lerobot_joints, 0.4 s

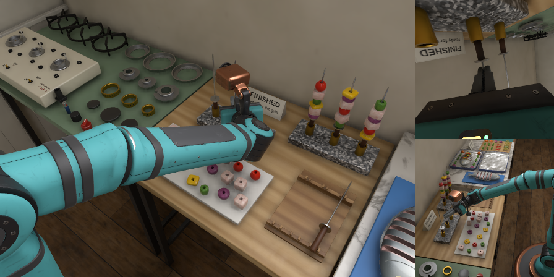R joints 16 2 120 95 53 -119, 760 -14 120, 74 62 -26, -64 77 0, 3. Camera 120 -371 737, 55 41 -73, 54 -84 -6
{"j1.pos": 15.9, "j2.pos": 1.7, "j3.pos": 120.3, "j4.pos": 95.2, "j5.pos": 53.4, "j6.pos": -119.4, "grip.pos": 2}

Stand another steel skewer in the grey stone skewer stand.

{"j1.pos": 16.0, "j2.pos": 1.7, "j3.pos": 120.2, "j4.pos": 95.0, "j5.pos": 53.5, "j6.pos": -119.2, "grip.pos": 23}
